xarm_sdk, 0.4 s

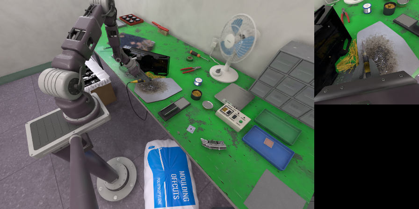R 528 199 45, 52 -25 -82, -44 -90 0, 20. Camera 156 -400 631, 38 50 -78, 79 -61 0
arm.set_servo_cartesian([527.7, 198.6, 44.8, -179.8, -35.4, -26.1])
arm.set_gripper_position(153)

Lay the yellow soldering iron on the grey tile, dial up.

arm.set_servo_cartesian([528.1, 195.1, 27.7, -180.0, -35.4, -25.9])
arm.set_gripper_position(92)
